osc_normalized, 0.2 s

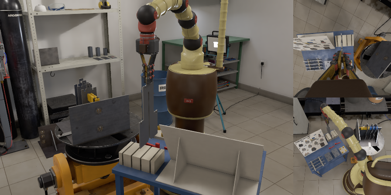R 803 -141 1097, 0 0 -100, -26 -97 0, 5. Base. Camera 1953 131 1439, -91 -22 -34, -23 97 -1

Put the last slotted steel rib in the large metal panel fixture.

[-0.190, -0.222, 0.189, 0.005, 0.008, -0.078, 1.00, 0.000, 0.000, 0.000]
